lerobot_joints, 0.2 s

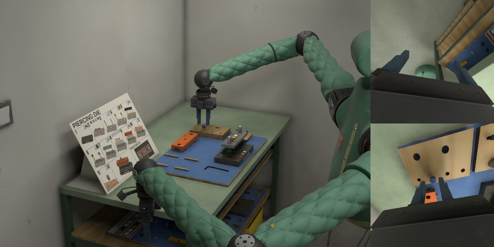R joints -8 104 -7 105 100 -73 -52, 607 -694 81, 0 0 -100, -91 42 0, 32. L joints 71 33 -75 95 74 -96 59, 814 91 -3, 0 0 -100, 0 -100 0, 110. Torso joints 585. Base. Camera 682 1643 960, 0 -94 -35, -100 0 0
{"right_j1.pos": -7.6, "right_j2.pos": 104.2, "right_j3.pos": -6.5, "right_j4.pos": 105.0, "right_j5.pos": 100.2, "right_j6.pos": -72.5, "right_j7.pos": -51.7, "right_grip.pos": 29, "left_j1.pos": 71.0, "left_j2.pos": 32.6, "left_j3.pos": -74.6, "left_j4.pos": 95.0, "left_j5.pos": 74.2, "left_j6.pos": -95.8, "left_j7.pos": 59.4, "left_grip.pos": 100, "t1.pos": 584.9, "forward.pos": 0.0, "left.pos": 0.0, "turn_left.pos": 0.0}

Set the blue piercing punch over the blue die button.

{"right_j1.pos": -8.0, "right_j2.pos": 103.7, "right_j3.pos": -6.9, "right_j4.pos": 105.1, "right_j5.pos": 99.4, "right_j6.pos": -71.8, "right_j7.pos": -51.5, "right_grip.pos": 29, "left_j1.pos": 71.0, "left_j2.pos": 32.6, "left_j3.pos": -74.6, "left_j4.pos": 95.0, "left_j5.pos": 74.2, "left_j6.pos": -95.8, "left_j7.pos": 59.4, "left_grip.pos": 100, "t1.pos": 584.9, "forward.pos": 0.0, "left.pos": 0.0, "turn_left.pos": 0.0}
